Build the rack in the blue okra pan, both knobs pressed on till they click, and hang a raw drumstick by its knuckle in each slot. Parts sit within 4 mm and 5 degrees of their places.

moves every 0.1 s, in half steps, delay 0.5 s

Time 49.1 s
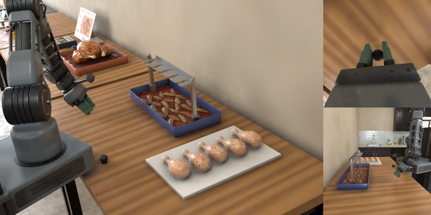C526 R418667616552585497495500400027e392555572

R570450562502484499500
R569452563500484500500
R569452563500482500500
R570452562502482499500
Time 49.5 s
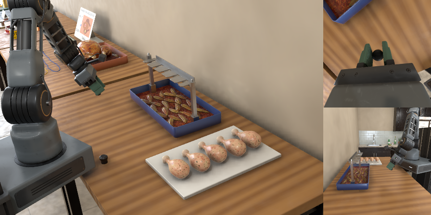C526 R431653627552585504508499400027e397551566

R570454562502482499500
R568454561499482498500
R568452561499484498500
R567454559502484499500
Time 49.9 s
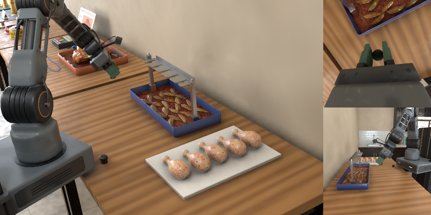C526 R446642640551585510520500402027e403552567

R560458552502486499500
R546462542500490500500
R533472529500494500500
R517486515
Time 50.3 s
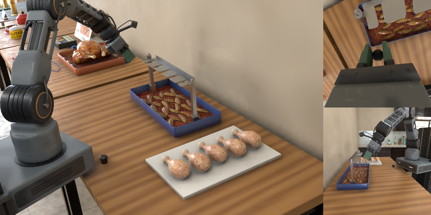C526 R462632654550585517533499406027e410556571

hold
hold
hold
hold
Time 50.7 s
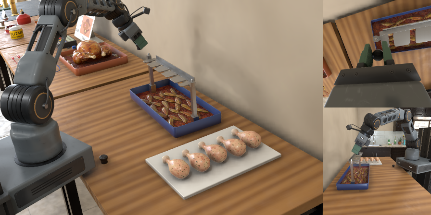C526 R473623664548585521541500409027e416564577

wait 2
R513514506
R525528513
R529534515
R524530511
R513524506
